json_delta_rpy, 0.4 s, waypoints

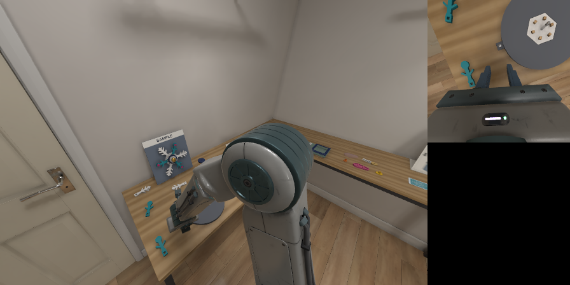R 369 276 886, 39 17 -91, 42 -91 1, 36. Base. Head -1 31. Camera 13 148 1502, 86 -2 -51, -2 -100 0

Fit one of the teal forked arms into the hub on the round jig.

{"arm": {"position": {"x": -78.3, "y": 75.1, "z": -23.9}, "rotation": {"roll": -2.4, "pitch": 5.7, "yaw": 12.3}}}
